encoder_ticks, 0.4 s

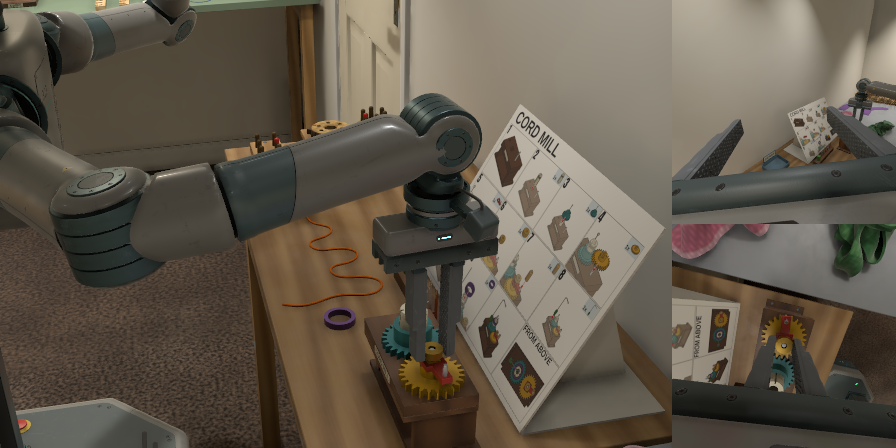R joints 106 69 -96 76 -87 100 91, 583 -624 133, 0 -1 -100, -100 -10 0, 25. L joints 73 53 -17 139 -102 67 45, 499 158 469, 68 -73 -7, -72 -68 12, 128. Torso joints 571. Base. Camera 320 -1430 727, 17 87 -46, 98 -20 -2
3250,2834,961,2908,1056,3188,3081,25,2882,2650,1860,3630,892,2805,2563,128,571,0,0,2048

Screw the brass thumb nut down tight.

3260,2829,944,2902,1063,3183,3508,17,2881,2650,1860,3630,891,2804,2563,128,571,0,0,2048
